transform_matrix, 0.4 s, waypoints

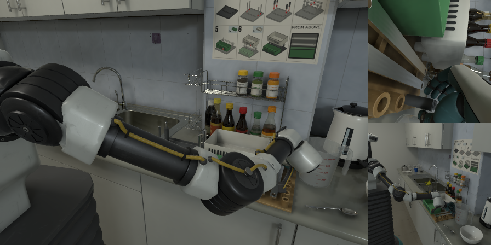R 522 -671 904, 57 -51 -64, 69 73 3, 29, tips 15 25 124, 21 69 126, 4 69 125, -12 69 121, -28 71 109. Base. Camera -266 -457 1376, 90 21 -38, 22 -98 -1
matrix: -0.451 0.688 0.569 0.522 0.458 0.726 -0.513 -0.671 -0.766 0.029 -0.643 0.904; gripper: 0.029; thumb: 0.015 0.025 0.124; index: 0.021 0.069 0.126; middle: 0.004 0.069 0.125; ring: -0.012 0.069 0.121; little: -0.028 0.071 0.109
base: 0.000 0.000 0.000

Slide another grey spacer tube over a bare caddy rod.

matrix: -0.452 0.687 0.569 0.522 0.458 0.726 -0.513 -0.671 -0.766 0.029 -0.643 0.904; gripper: 0.012; thumb: 0.015 0.033 0.124; index: 0.021 0.058 0.126; middle: 0.004 0.060 0.125; ring: -0.012 0.060 0.121; little: -0.027 0.061 0.109
